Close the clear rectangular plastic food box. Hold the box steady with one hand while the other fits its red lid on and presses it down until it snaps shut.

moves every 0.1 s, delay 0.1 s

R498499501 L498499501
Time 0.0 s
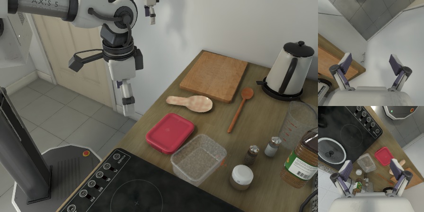C543 R476597361500600500472500596096e411517324 L486627554500600500472500596096e422529536

R498501500 L498502501
R498507500e503507503 L499508500e502513500
R498516501e503515504 L499516500e502521500
R498523501e503520503 L498523500e502527500
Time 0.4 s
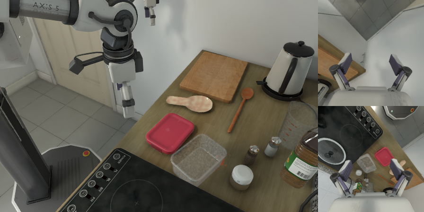C543 R476599361500600500472500596096e411518323 L486630554500600500472500596096e422531536

R499525500e504522502 L499526501e502528501
R498524500e504521502 L498525501e502527501
R498521501e503519503 L498521501e502525500
R497519501e502518504 L498518501e501524500
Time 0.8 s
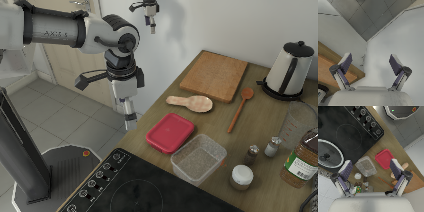C543 R477610361500600500472500596096e412528323 L486640554500600500472500596096e423541536

R497519500e503519504 L498520501e501525500
R498518500e502518504 L499518500e501524500
R499513501e501515505 L499514500e500521500
hold
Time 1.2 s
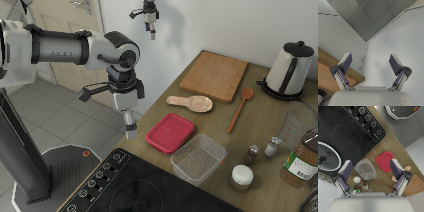C543 R476619361500600500472500596096e412537323 L486649554500600500472500596096e423550536

hold
hold
hold
hold
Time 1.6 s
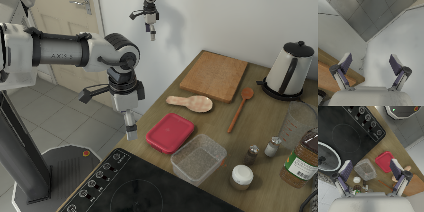C543 R476619361500600500472500596096e411539324 L486649554500600500472500596096e422552536

R503503499500504499460
R508506498500509498460
R516511497501515497460
R523516495501521495460
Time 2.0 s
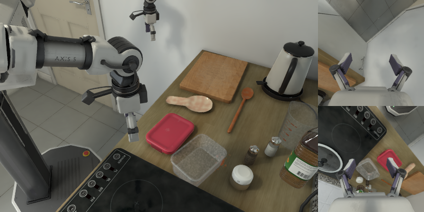C543 R479621361501600500481500598071e412539324 L486649554500600500472500596096e422552536

R529519494501525494478
R532521493501528494500
R533521493501529494500
R533521493501529493500
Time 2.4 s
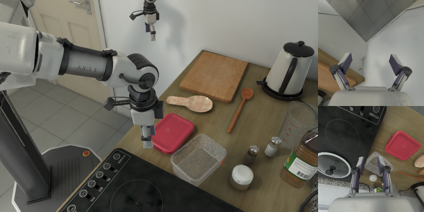C543 R490629358508600500513499599036e421540329 L486649554500600500472500596096e422552536

R533521493501530492500
R532521493501530493500
R530522494501527493500
R527523495501524494500
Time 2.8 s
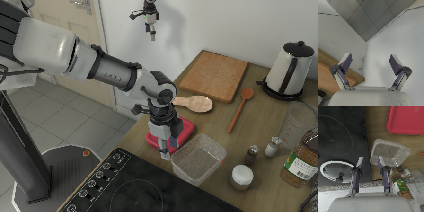C543 R507640354516599496557494582036e432541338 L486649554500600500472500596096e422552536

R520522496501518495500
R512520498501511496500
R504516499500505497500
R499510500
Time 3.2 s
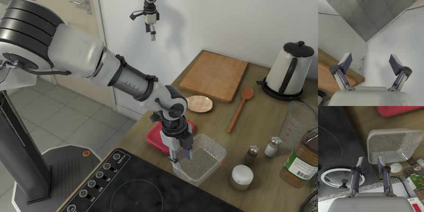C543 R514648353520598493573490567036e441546345 L486650554500600500472500596096e422552536

R498504501
hold
hold
hold
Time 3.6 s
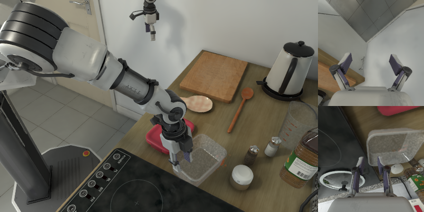C543 R515651353521597493574489566036e443548345 L486649554500600500472500596096e422552536

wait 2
R497498500500501500500
R496497501
R496498501500500500500
hold
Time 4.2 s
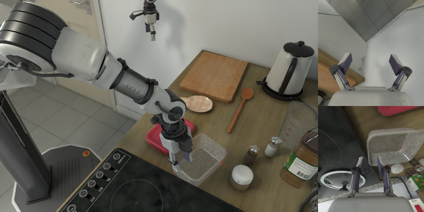C543 R514651353521598493574489566036e443547345 L486649554500600500472500596096e422552536

hold
R497501500
R496504501
R495509501
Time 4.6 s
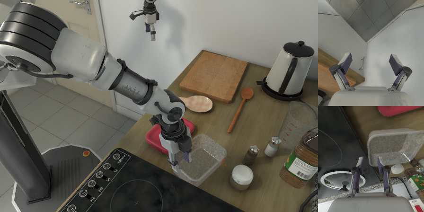C543 R514652353521598493574489566036e442548345 L486649554500600500472500596096e422552536

R495513500
R496515500
R497513501
R498509501
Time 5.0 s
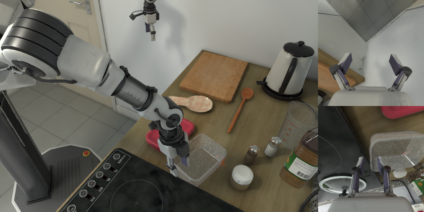C543 R513658353521598493574489566036e444550345 L486649554500600500472500596096e422552536

R498505501
R498502500
hold
hold
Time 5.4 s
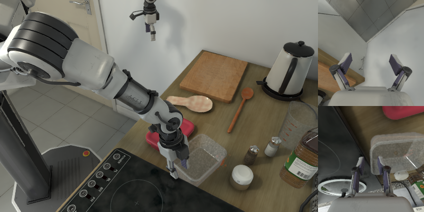C543 R513660353521598493574489566036e446552346 L486649554500600500472500596096e422552536

R497498501500500500464
hold
hold
hold
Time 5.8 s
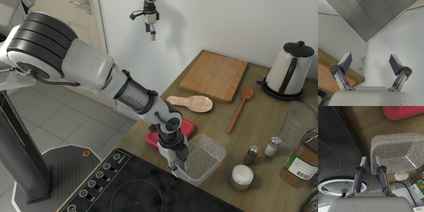C543 R513660353521598493574489566009e445552346 L486649554500600500472500596096e422552536

hold
hold
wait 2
R498494501 L500500498498497500480
R498488501 L503500495495493501500
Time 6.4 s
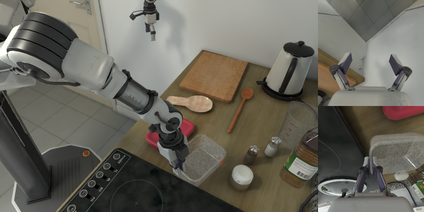C543 R513660353521598493574489566006e445552346 L486649554500600500472500596096e422552536

R499479502 L506501491491488502500
R499473506 L509501487488483503500
R501473516500498500500 L512502483486479504500
R503477527500495500500 L514502482484477504500
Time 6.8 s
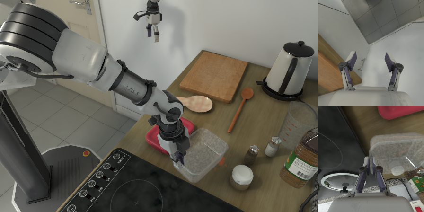C543 R513652354521598493574489566006e443548345 L490650549497599486453511587076e424557537

R506483540500493500500 L515502481483476504500
R508489549500492500500 L514502482483476504500
R509491553500491500500 L514502481483476504500
R508492554501491499500 L514501481483476504500
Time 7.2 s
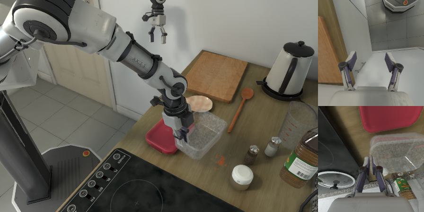C543 R517645372521598494567490574006e446541359 L497651541500593463425524561076e427568540

R508492554502491499500 L514500481483476504500
R509492554502491499500 L514500481483476504500
R509493554501491500500 L514501481483476504500
R509495555501491500500 L515501481483476504500
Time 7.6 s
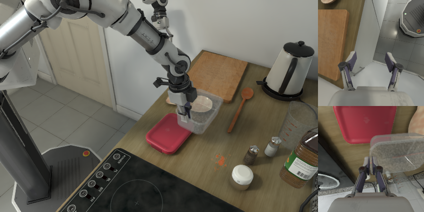C543 R521643395522598497557490582006e450537380 L504652533510582443408529525076e428576541

R509497555501491499500 L515501481483476504500
R509499555501491499500 L515501481483475504500
R509502554501491500500 L515501481483475504500
R509504554501490500500 L515501481483475504500
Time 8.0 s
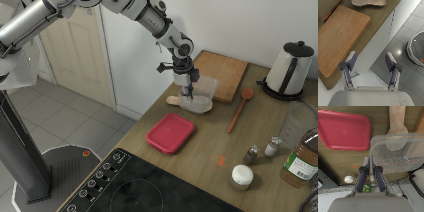C543 R526642418522598499546490588006e452539401 L511653525527567431404523485076e429579541

R510505555502490499500 L515501481484476504500
R510505554502491499500 L515501483484476504500
R510504554501491499500 L513503484485478503500
R509505553501491499500 L510507486488482503500
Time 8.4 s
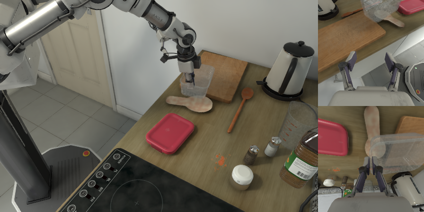C543 R530644441521598503533490594006e454547418 L518654517548553430415509449076e430579538

R508507548501492499500 L507512491492487502500
R507509541501493500500 L504515494495492501500
R505512529501495500500 L500514497
R503515517501497499500 L499509499
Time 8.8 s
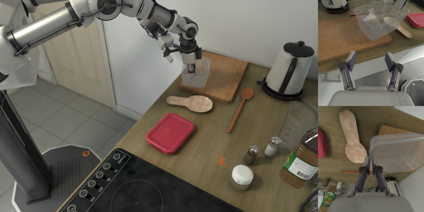C543 R534648461520598505523490597006e455560430 L522659513557547433424500435076e431582535

R501514506 L498504499500499500500
R499512500
R498507499
R498504499
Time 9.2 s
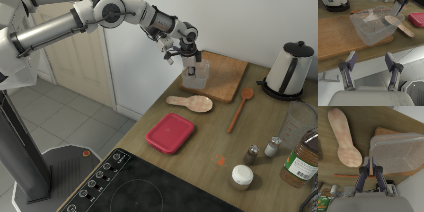C543 R535654464521598506521490597006e456567432 L522661513558547433425500434076e431584535

hold
hold
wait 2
L497498499
hold
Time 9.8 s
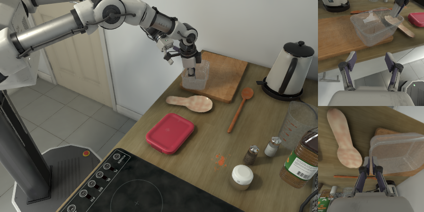C543 R535655464521598506521489597006e457568432 L522661513558547433425500434076e431584535

hold
L498499499
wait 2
R499499499500499500521
hold
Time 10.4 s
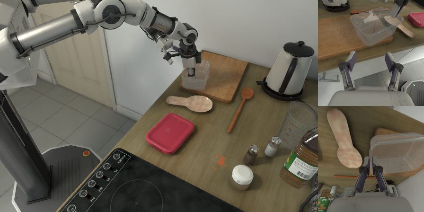C543 R535655464521598506521489597006e457568432 L521661513558547434425500434076e431584535

hold
hold
R498497499
R498492499
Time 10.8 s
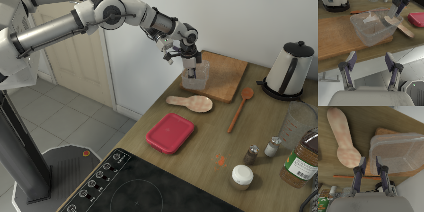C543 R535655463521598506520489597027e457568432 L521661513558547433425500434076e431584535

R497486498
R495480494500501500500
R491478486500503500500 L499499498
R487480476499504500500 L501499496
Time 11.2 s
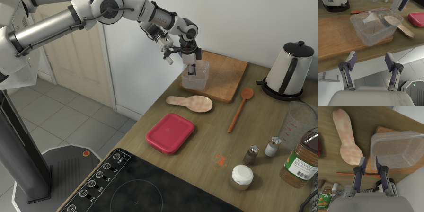C543 R534649462521598506521489597027e456563431 L521661513558547433425500434076e431584535

R482485465499505501500 L505501493500501500477
R478491455499507502500 L509502489
R476495451498508502500 L512504485
R475496449498508502500 L512504483
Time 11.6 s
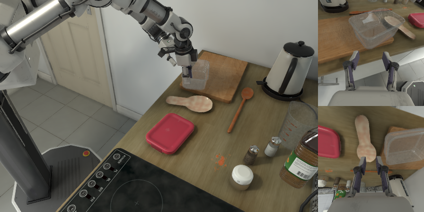C543 R527643446521598503530490595027e452548425 L525662510557547433424499435053e432587533

R475496450498508501500 L510504485
R475498450497508501500 L508502488
R475502450497508502500 L505502491
R476507452497508502500 L503501494
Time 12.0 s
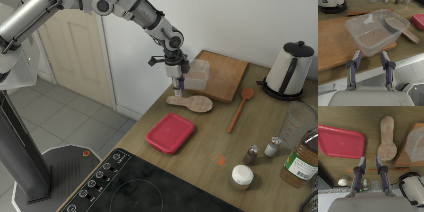C543 R516643425520598499540493591027e449537412 L530664504557547433424500435053e432595529

R477512453497508502500 L502500495
R476515452497508502500 L501500497
R476516451498508501500 L499500498
R476516451498508501500
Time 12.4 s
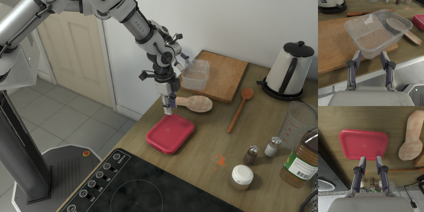C543 R507648405517598495550496586027e449533396 L532665502557547433424500435053e432599528

R477517455497507501500 L497498499
R479518460497507501500
R483518468497505501500
R489518479498504501500
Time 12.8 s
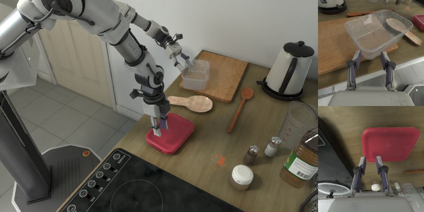C543 R498655387515599492559498581027e448536375 L532665502557547433424500435053e432600528

R494516489
R497511496
R498507499
hold
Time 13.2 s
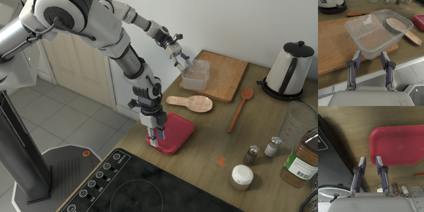C543 R496662383514599490561500579027e450540370 L532665502557547433424500435053e432600528

hold
hold
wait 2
L496498501
L495498501
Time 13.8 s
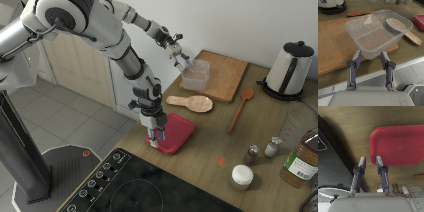C543 R496662383514599490561500579027e451541370 L532665502557547433424500435053e432600528

L496498501
hold
hold
R498501501
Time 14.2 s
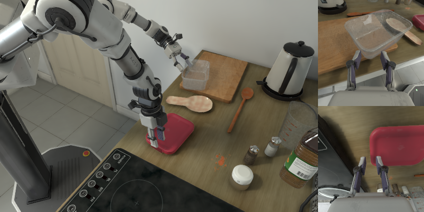C543 R496662383514599490561500579027e451541370 L532665502557547433424500435053e432599528

R498503502
R499507502
R499509502
R499509501
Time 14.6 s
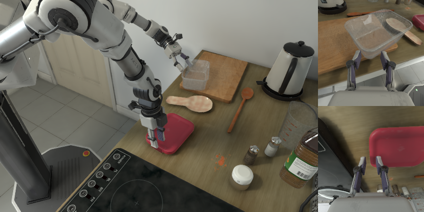C543 R496664384514599490561500579027e452542371 L532665502557547433424500435053e432599528

R498509501
R498506501
R498503500
R498502500
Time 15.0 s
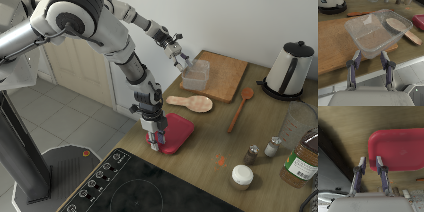C543 R497668384514599490561500579027e454545373 L532665502557547433424500435053e432599528

hold
hold
R497501500499501500473
hold
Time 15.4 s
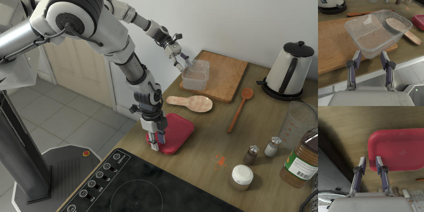C543 R497668384514598490561499579027e454545373 L531665502557547433424500435053e432599528

hold
hold
hold
hold
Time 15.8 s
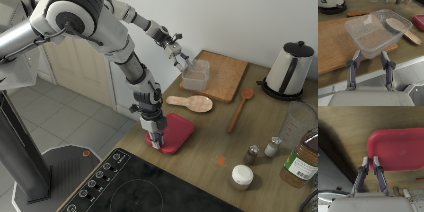C543 R496668384514598489561500579011e454545373 L531665502557547433424500435053e432599528

R498497500
R498491500
R498480500 L498498499
R499470502 L498498499
R502466509500498500500 L498498499
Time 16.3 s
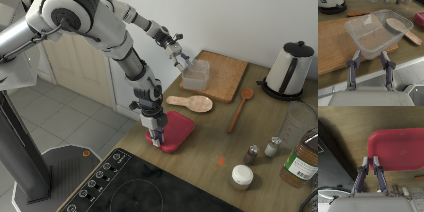C543 R497663384514598489561500579011e452542372 L532665502557547433424500435053e432599528

R507468518500497500500 L498498499
R514472529500495500500 L498499499
R519476539500494500500
R522478545501493500500 L498500500
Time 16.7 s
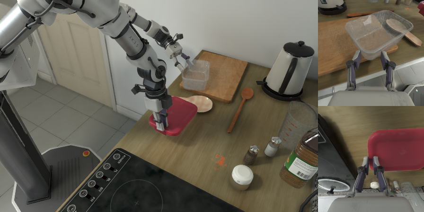C543 R501650393514598489557501582011e448534379 L532664501557547433424500435053e432601527

R523480546501492500500
R524481546501492499500
R524481547501492499500
R524484548501492500500
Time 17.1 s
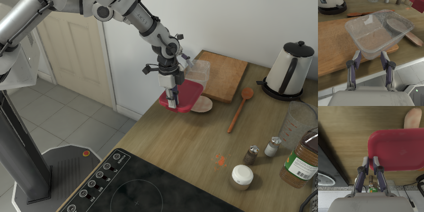C543 R512642412515598491547501588011e448533400 L533665501557547433424500435053e432601527

R525489549501492500500
R525494549501491499500
R526498550501491499500
R526500549501492499500
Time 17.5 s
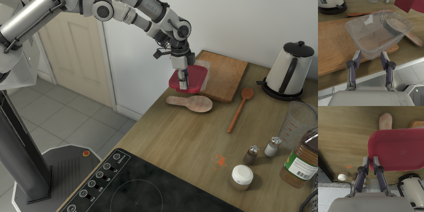C543 R523638433516598493536501593011e449539416 L533665502557547433424500435053e432601527

R526502549501492499500
R524503546501492499500
R522505541501493499500
R516508531501495499500
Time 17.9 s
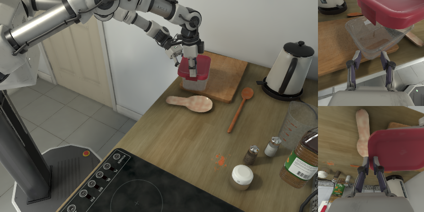C543 R534638454516599495525501597011e454555428 L533665502558547433424500435053e432601527

R510511520501497499500
R504510508500498499500
R500508501
R498504499
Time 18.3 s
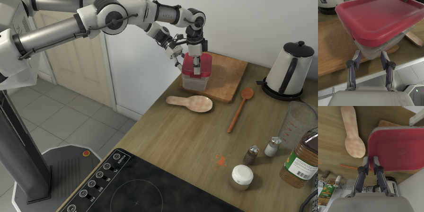C543 R539643462517599496521501598011e458572432 L533665502557547433424500435053e432601527

hold
R497499498
hold
hold
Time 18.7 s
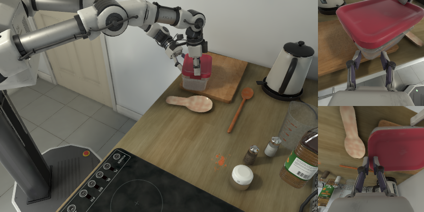C543 R539644462517598496521500598011e458573432 L533665502557547433424500435053e432601527

hold
hold
R496499498 L496498499
R496499497 L496498498
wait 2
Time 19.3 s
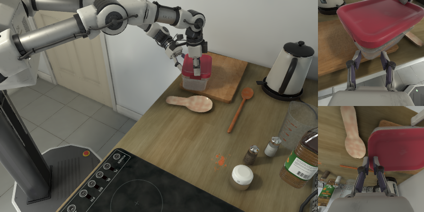C543 R539644461517598496521501598011e458572432 L533665501557547433424500435053e432600527

hold
R497502497504501501500
R498505495508501503500
R499507494509501504500
R499508495508500504500
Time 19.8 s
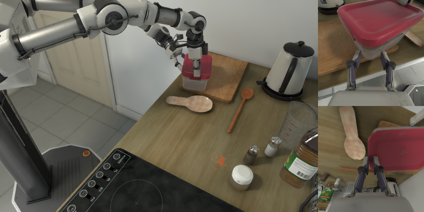C543 R539645460515599501522496598011e459572430 L533665501557547433424500435053e432600527

R497507499505500502500
R496504502503500501500
R495501504501500500500
R495500503499500500500
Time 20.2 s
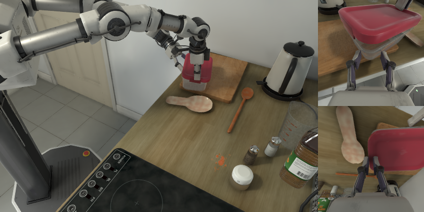C543 R539648460511599509522489597011e460575427 L533665501557547433424500435053e432600527

R496499503496500501500
R496499502494500501500
R495500500494500500500
R494500499495500500500
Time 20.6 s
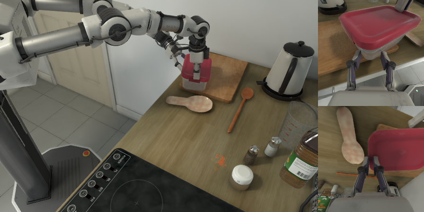C543 R539648461510599503522495597011e460581429 L533665502558547433424500435053e432600527

R494499498497500499500
R494500498499500498500
R495500498500500496500
R495501499500500495500
